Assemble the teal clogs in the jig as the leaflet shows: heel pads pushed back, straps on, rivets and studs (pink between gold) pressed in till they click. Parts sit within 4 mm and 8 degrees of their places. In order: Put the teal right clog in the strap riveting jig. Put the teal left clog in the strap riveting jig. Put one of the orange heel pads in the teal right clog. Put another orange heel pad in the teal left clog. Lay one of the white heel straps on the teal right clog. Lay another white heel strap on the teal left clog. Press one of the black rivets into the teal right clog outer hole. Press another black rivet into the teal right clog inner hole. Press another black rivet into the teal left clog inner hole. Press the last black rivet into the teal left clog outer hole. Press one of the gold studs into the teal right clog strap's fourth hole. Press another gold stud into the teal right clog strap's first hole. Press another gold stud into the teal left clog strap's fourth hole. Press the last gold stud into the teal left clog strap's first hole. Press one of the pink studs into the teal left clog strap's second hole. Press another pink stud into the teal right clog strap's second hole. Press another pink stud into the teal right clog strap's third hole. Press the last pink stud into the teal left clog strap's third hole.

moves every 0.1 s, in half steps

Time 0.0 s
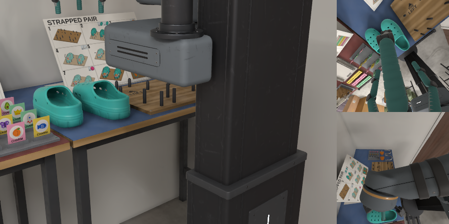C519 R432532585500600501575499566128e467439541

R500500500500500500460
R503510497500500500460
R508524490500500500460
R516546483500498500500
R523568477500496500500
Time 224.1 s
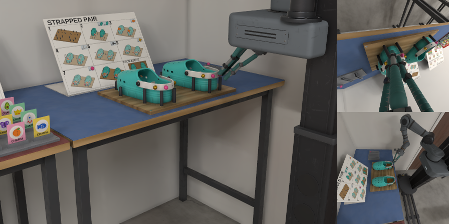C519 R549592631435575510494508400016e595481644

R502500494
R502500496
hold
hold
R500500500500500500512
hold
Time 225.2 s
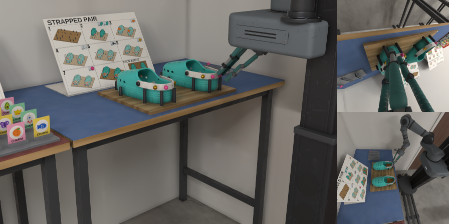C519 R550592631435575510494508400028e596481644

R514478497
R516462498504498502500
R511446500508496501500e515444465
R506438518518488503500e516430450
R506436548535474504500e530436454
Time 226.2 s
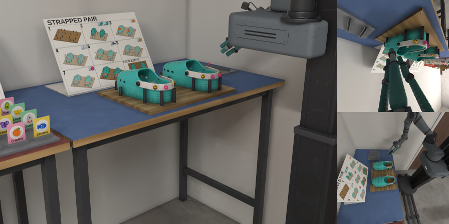C519 R554574660426562527534568436028e608469635

R505498597573464485500
R505498597573466481500
R505496593573468476500
R504496590571470471500
R503494588570470466500
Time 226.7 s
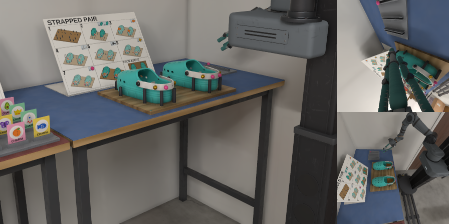C519 R555573685428555542562579504028e609476637

R501494587567470463500e489520500
R500494589564472460500
R500494589562470456500
R498496592559470451500
R499498597556470448500
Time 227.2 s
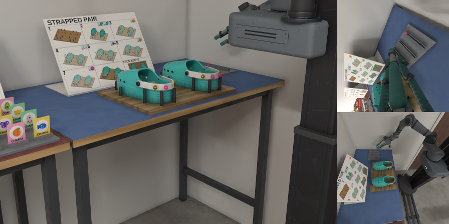C519 R555572710435554553574530560028e606481639

R498498599551470445500
R497516596547468444500
R491548589542468442500
R485576572535470447500
R480592544527476457500
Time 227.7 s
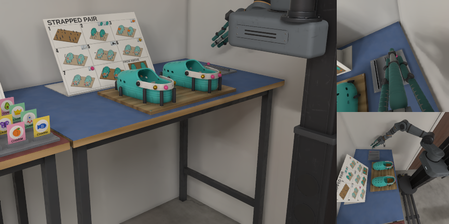C519 R553583732446562557551470581028e597494647

R484590522517486470500
R489570511
R495548507
R497532503
R497518501
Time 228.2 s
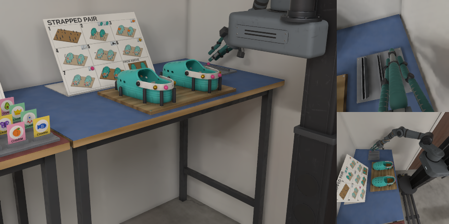C519 R551597735450564558544462581028e592509649

hold
hold
hold
hold
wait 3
R492508508
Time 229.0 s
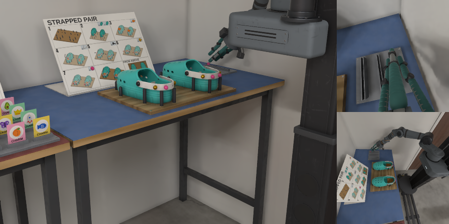C519 R551597735450564558545462581028e592510649

R486516514500498500500
R482520518
R484518517
R489514511
R495510507501500498500
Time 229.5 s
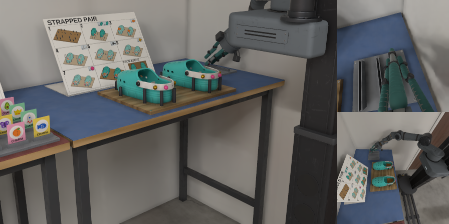C519 R547602738449564558544462581028e587518650

R498504504
hold
hold
hold
R500500500500500500482
R499500502
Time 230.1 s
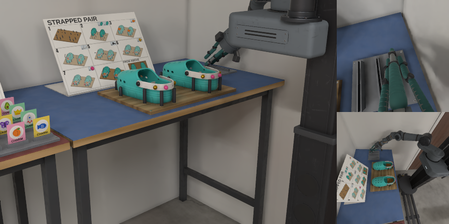C519 R547602739450564558543461581028e587518650

hold
hold
hold
hold
R500496500500500500493
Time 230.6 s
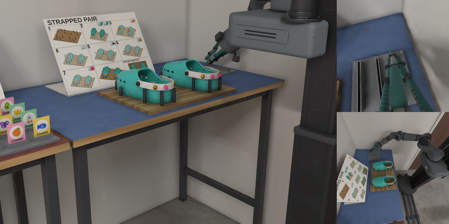C519 R547602739450564558543461581016e586519650

R500480500
R500458500497500501500
R498426499488500502500
R496400498477498503500
R491390485464500502500
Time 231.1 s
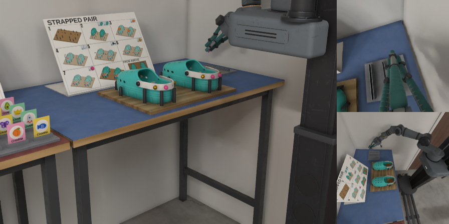C519 R546584739448569551544471585016e586504652

R487398464457504499500
R481426431452508495500
R475462403450512495500
R470486390453518493500
R467500387454524492500
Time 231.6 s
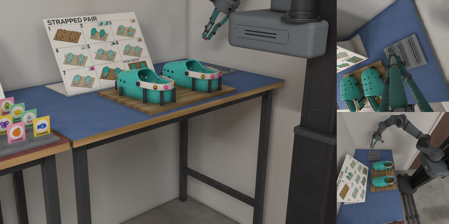C519 R541571718455586525555505583016e578480649

R466504384454530492500
R467504380456534491500
R469504381461540490500
R469504381463546491500
R469504381466552492500
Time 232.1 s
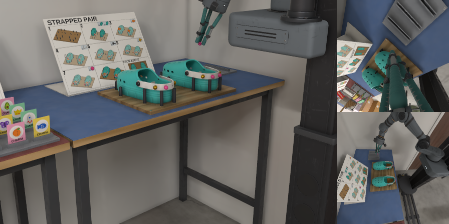C519 R532571687467594507582525552016e566463640

R472504380467558495500
R473502378470562500500
R473502378471566503500
R475504379470568505500
R475504379468570508500
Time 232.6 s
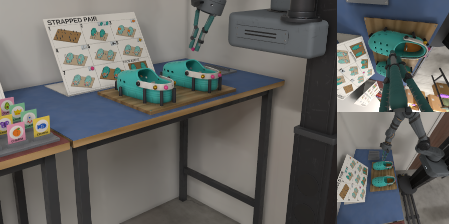C519 R525572654467594502594533488016e557451628

R476504382469570513500
R477506389470564514500
R483506415478550512500
R488504445485532509500
R492502462489524506500
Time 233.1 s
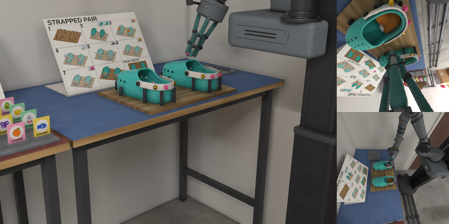C519 R520572632457590501573535441016e553447622

R492502466489522506500e496504490
R491502464489520506500e496508479
R490502461490520504500e494508472
R490502461490522504500e496508468
R490502450488526508500e502512460
